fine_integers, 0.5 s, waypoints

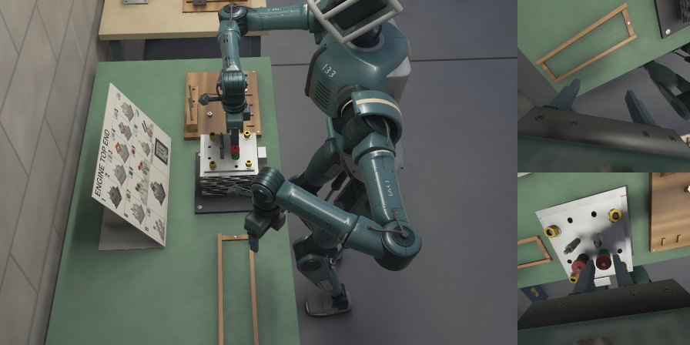R 366 29 173, 0 0 -100, 0 -100 0, 33. L 300 396 212, 0 -1 -100, -66 -75 1, 82. Base. Camera 367 1119 1382, -4 -62 -79, -100 6 1
36581,2895,17259,31406,19,64,3297,29991,39551,21167,29343,-11005,61,8188,0,0,0

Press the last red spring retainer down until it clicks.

36746,2871,18430,31491,-41,9,3297,30015,39543,21144,29416,-10927,-12,8188,-30,26,1
